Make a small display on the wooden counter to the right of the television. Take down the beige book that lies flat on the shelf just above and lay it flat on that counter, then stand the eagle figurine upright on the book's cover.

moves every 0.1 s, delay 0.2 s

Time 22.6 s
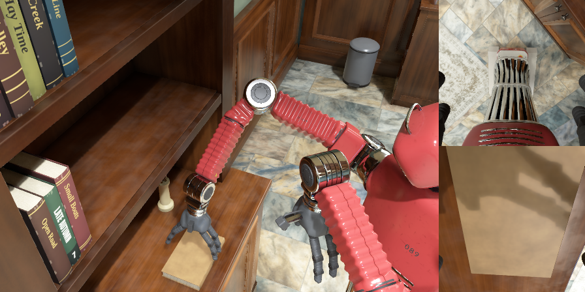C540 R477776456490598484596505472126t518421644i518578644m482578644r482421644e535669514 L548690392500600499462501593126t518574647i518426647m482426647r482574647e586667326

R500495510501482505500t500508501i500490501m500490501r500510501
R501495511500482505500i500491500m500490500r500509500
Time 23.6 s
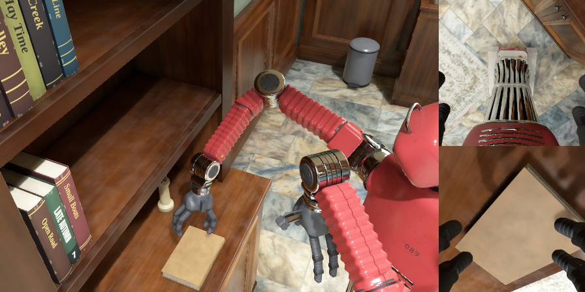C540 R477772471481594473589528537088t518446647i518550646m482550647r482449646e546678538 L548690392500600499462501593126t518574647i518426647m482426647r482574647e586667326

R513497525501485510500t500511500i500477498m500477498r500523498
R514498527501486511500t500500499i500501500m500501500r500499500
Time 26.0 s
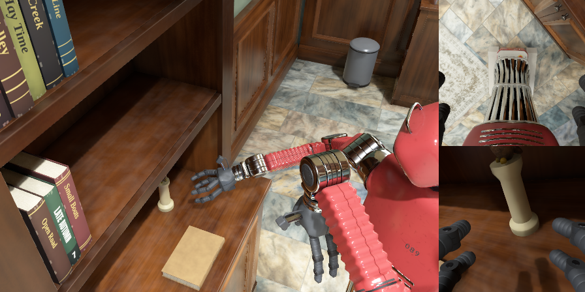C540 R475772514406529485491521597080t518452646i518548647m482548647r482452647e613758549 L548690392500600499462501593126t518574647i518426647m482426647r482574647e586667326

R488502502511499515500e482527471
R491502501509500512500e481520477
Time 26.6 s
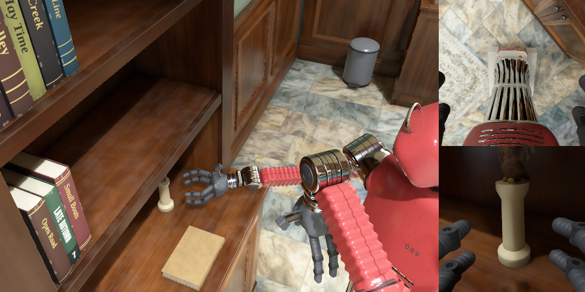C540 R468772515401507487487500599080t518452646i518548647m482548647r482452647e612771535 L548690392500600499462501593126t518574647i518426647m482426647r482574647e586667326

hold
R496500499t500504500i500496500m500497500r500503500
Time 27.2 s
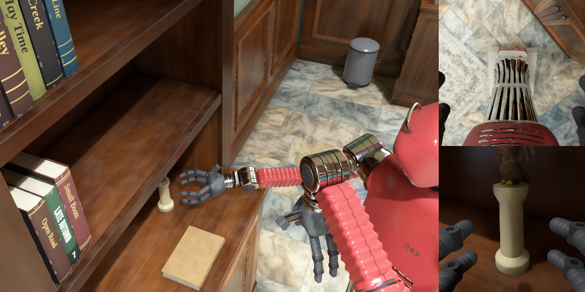C540 R464772515401507487487500599070t518457647i518544647m482544647r482456647e609772534 L548690392500600499462501593126t518574647i518426647m482426647r482574647e586667326

R477502496t500504499i500494499m500494499r500506499e460500491
R481501497t500514497i500479495m500479495r500521495e464499491
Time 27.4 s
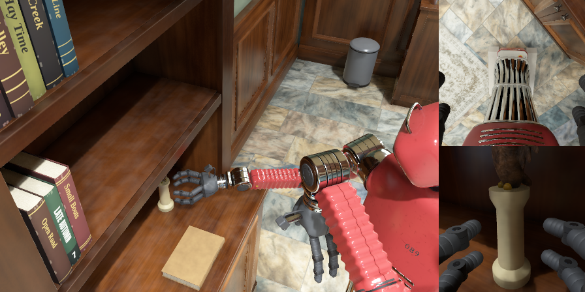C540 R456773514401507487487500599054t518466647i518536647m482535647r482464647e600773531 L548690392500600499462501593126t518574647i518426647m482426647r482574647e586667326

R487501497t500501500i500499500m500499500r500502500e469498492
R494500497t500503500i500496500m500496500r500505500
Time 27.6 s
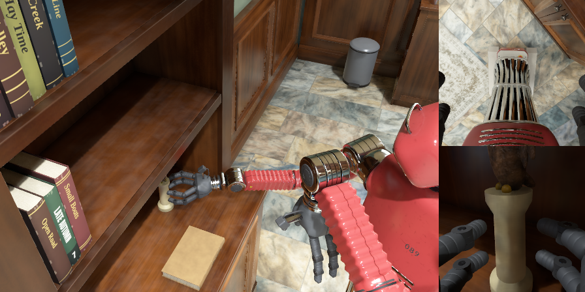C540 R451773514401507487487500599044t518470646i518530645m482530646r482470646e595774529 L548690392500600499462501593126t518574647i518426647m482426647r482574647e586667326

Rt500496501i500507502m500507502r500494502
Rt500498501i500503501
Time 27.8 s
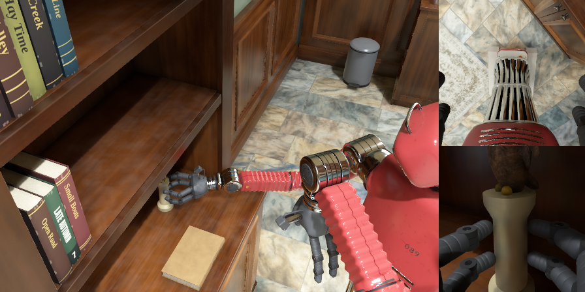C540 R449773513401507487487500599039t518472646i518527645m482527646r482473646e593774528 L548690392500600499462501593126t518574647i518426647m482426647r482574647e586667326

Rm500503501r500497501
Rr500499500
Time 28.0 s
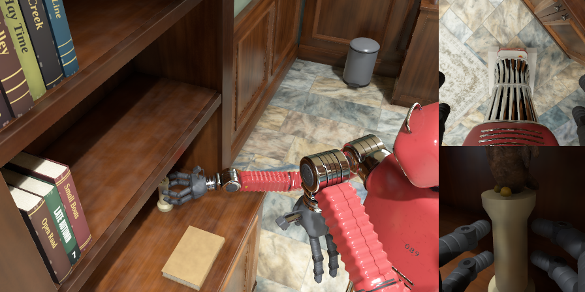C540 R449773514401507487487500599042t518471646i518529646m482529646r482471646e593774528 L548690392500600499462501593126t518574647i518426647m482426647r482574647e586667326

hold
hold
R502500497
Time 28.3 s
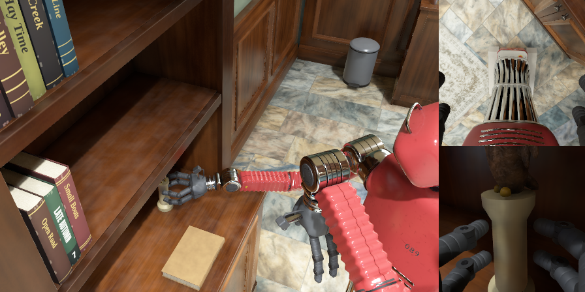C540 R449773514401507487487500599044t518470647i518530646m482530647r482470647e593774528 L548690392500600499462501593126t518574647i518426647m482426647r482574647e586667326

hold
hold
hold
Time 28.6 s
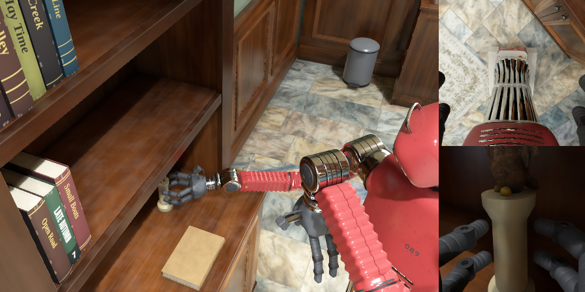C540 R449773513401507487487500599044t518470647i518530646m482530647r482470647e593774528 L548690392500600499462501593126t518574647i518426647m482426647r482574647e586667326

Rt500504500i500497500m500496500r500503500
Rt500505500i500495500m500495500r500505500
Rt500505500m500495500
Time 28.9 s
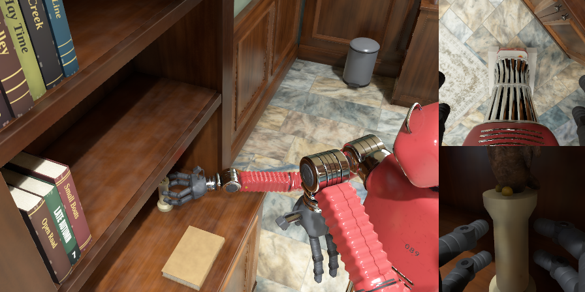C540 R449773513401507487487500599043t518471647i518529646m482530647r482470647e593774528 L548690392500600499462501593126t518574647i518426647m482426647r482574647e586667326

Rt500505500i500495500m500495500r500505500
Rt500505500i500495500m500495500r500505500
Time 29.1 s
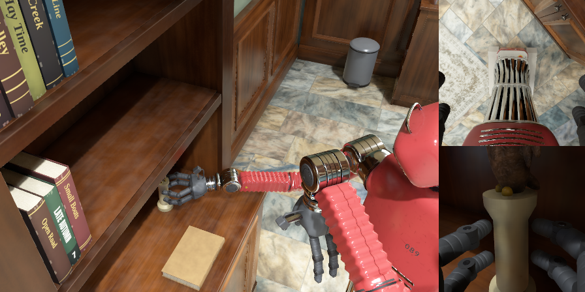C540 R449773513401507487487500599035t518474647i518526646m482526647r482474646e593774528 L548690392500600499462501593126t518574647i518426647m482426647r482574647e586667326

Rt500501500m500495500r500501500
Rt500506498i500493498m500492498r500507498
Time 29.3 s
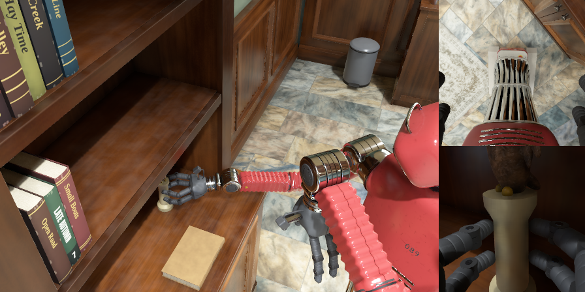C540 R449773513401507487487500599032t518476647i518524647m482524647r482475647e593774528 L548690392500600499462501593126t518574647i518426647m482426647r482574647e586667326

Rt500518493i500476490m500475490r500525490
Rt500529487i500462481m500462480r500540480
Rt500532484i500459476m500458475r500543476
R502496499i500459477m500458476r500542477
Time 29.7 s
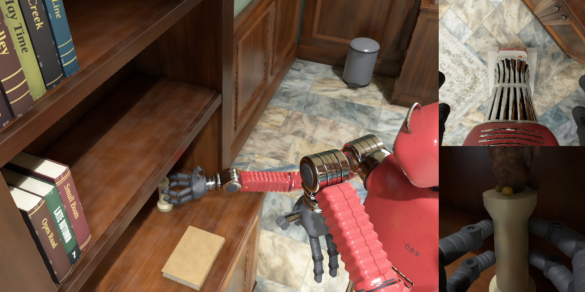C540 R449773513401507487487500599028t518477646i518522646m482522646r482477646e593774528 L548690392500600499462501593126t518574647i518426647m482426647r482574647e586667326

R502490499t500530485e484498497
R502481498e483499495
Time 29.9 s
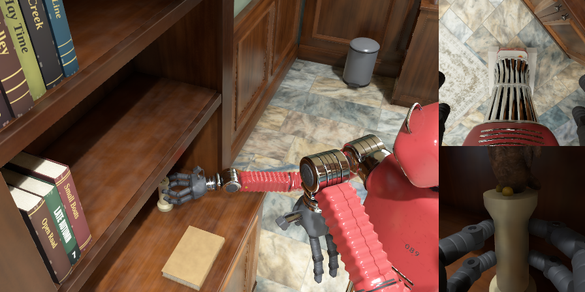C540 R449773513401507487487500599027t518479646i518522646m482522646r482478646e593774528 L548690392500600499462501593126t518574647i518426647m482426647r482574647e586667326

R502474497
R502471498
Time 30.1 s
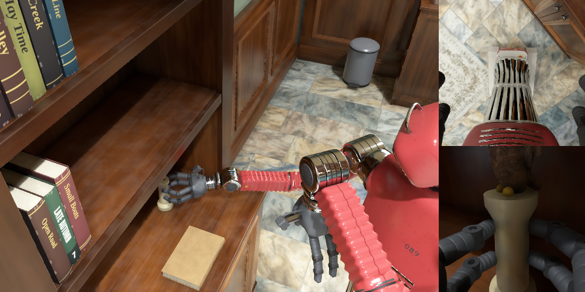C540 R449771514401508487487500599027t518479646i518522646m482522646r482478646e593775526 L548690392500600499462501593126t518574647i518426647m482426647r482574647e586667326

R502477498
R502486499
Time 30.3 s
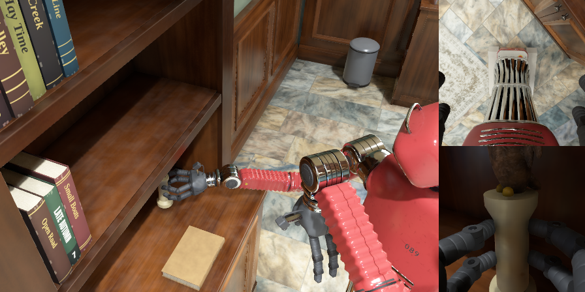C540 R449765513401507487487500599027t518479646i518522646m482522646r482478646e592775526 L548690392500600499462501593126t518574647i518426647m482426647r482574647e586667326

R502494499
hold
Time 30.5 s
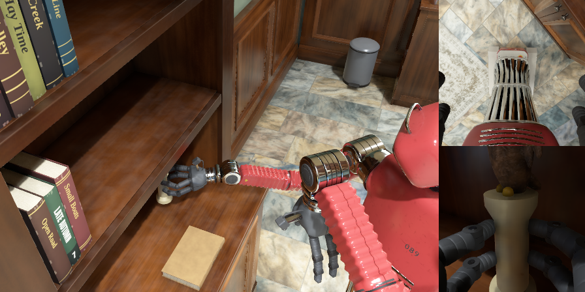C540 R449761513401507487487500599027t518479646i518522646m482522646r482478646e591774526 L548690392500600499462501593126t518574647i518426647m482426647r482574647e586667326

hold
R505499493500499500500
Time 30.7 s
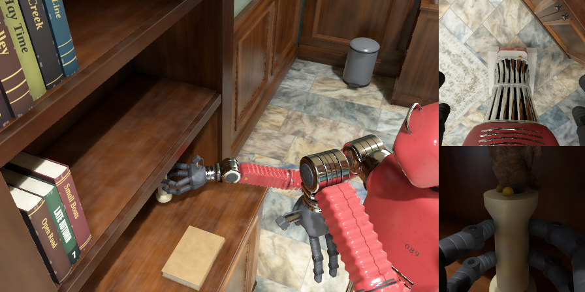C540 R449760513401507487487500599027t518479646i518522646m482522646r482478646e591774527 L548690392500600499462501593126t518574647i518426647m482426647r482574647e586667326

R509499485500498500500
R515499474500496500500
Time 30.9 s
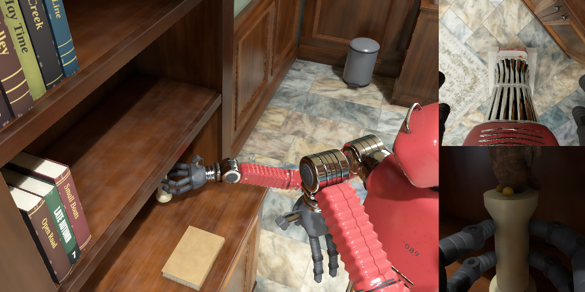C540 R449760513401507487487500599027t518479646i518522646m482522646r482478646e591774527 L548690392500600499462501593126t518574647i518426647m482426647r482574647e586667326

R520499464500494500500
R523498456500492501500
